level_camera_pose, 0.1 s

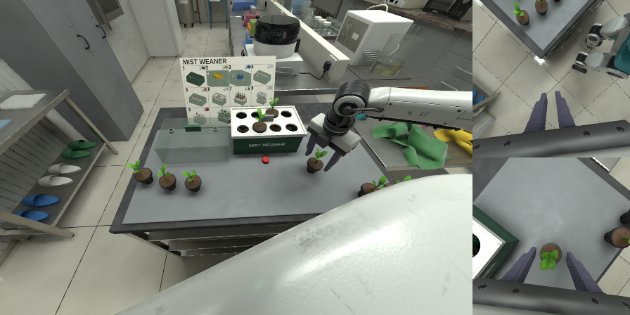R 295 450 347, 15 98 9, 54 0 -84, 72. L -425 238 8, 0 100 0, 83 1 -56, 20. Base. Head -23 52. Camera 529, 0 78 62, 100 0 0
R574612337515598509554500416072 L394560252500600500583501444020 B500500500 E500500

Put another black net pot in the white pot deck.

R573616337515598510554500416070 E501500
